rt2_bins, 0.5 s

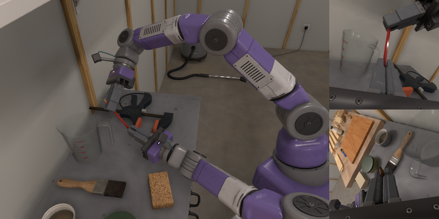R 447 -538 212, 66 47 -59, 9 -83 -55, 6. L 411 -475 137, 34 -94 3, -93 -33 15, 5. Camera 631 32 685, -43 -63 -65, -82 57 -2

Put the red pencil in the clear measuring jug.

0 128 128 128 128 128 128 255 128 128 128 128 128 128 184
